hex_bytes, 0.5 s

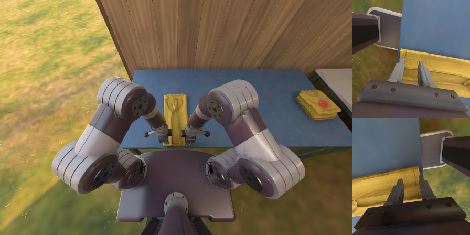R 66 705 249, -10 99 -1, 2 -1 -100, 40. L -60 705 252, 11 99 1, -3 0 100, 36. Base. Head 0 60. Camera 749, 0 87 50, 100 0 0

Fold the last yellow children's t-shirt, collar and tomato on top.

81B7C38FA8008008009308337FF8E68008008009E3800800800800800
